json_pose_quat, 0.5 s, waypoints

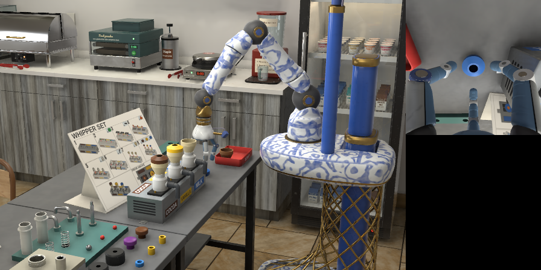R 417 226 65, 0 0 -100, 50 86 1, 71, tips 0 -43 146, 38 22 146, -38 22 146. Base. Camera -369 2273 818, 34 -89 -28, -93 -36 0
{"arm": {"position": [0.417, 0.226, 0.065], "rotation": [0.002, 0.262, 0.965, 0.003], "gripper": 0.071, "thumb": [0.000, -0.043, 0.146], "index": [0.038, 0.022, 0.146], "middle": [-0.038, 0.022, 0.146]}, "base": [0.000, 0.000, 0.000]}

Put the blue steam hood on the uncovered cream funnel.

{"arm": {"position": [0.421, 0.226, 0.023], "rotation": [0.002, 0.264, 0.964, 0.005], "gripper": 0.072, "index": [0.039, 0.023, 0.146]}}
